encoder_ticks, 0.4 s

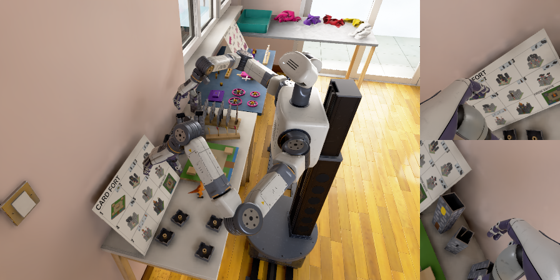R joints 100 49 -80 106 80 -75 37, 567 -157 275, 0 0 -100, 92 38 0, 78, tips 15 0 124, 24 91 126, 6 94 125, -10 40 66, -21 39 60. L joints 78 59 -42 105 69 -99 34, 550 335 320, 0 0 -100, -100 0 0, 96, tips 15 12 123, 21 -106 124, 4 -106 125, -13 -107 122, -28 -104 102. Torso joints 557. Base. Camera 276 1000 1060, 11 -75 -65, -99 -13 -2
3191,2603,1133,3259,2956,1197,2473,78,15,0,124,24,91,126,6,94,125,-10,40,66,-21,39,60,2940,2723,1573,3241,2834,919,2432,96,15,12,123,21,-106,124,4,-106,125,-13,-107,122,-28,-104,102,557,0,0,2048

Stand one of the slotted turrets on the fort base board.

3110,2521,1100,3194,2872,1274,2476,59,15,11,124,23,87,126,6,87,125,-9,40,66,-21,39,59,2956,2685,1560,3107,2799,956,2335,96,15,12,123,21,-106,124,4,-106,125,-13,-107,122,-28,-104,102,557,0,0,2048
